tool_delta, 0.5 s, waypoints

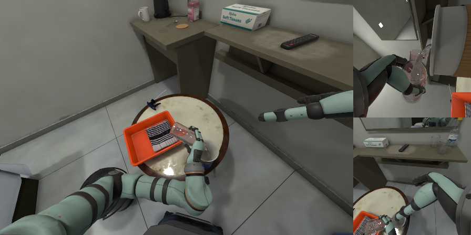R 157 154 117, -42 71 56, 89 22 39, 81, tips 13 -10 103, 18 89 104, 3 90 105. L 7 429 220, -37 40 84, -48 69 -54, 52, tips 14 -6 105, 19 -70 105, 3 -72 105. Camera 1120, -8 80 59, 100 10 0

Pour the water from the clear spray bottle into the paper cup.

R500500500500500500500 L498494493508487509486t502462490i499524495m501516497
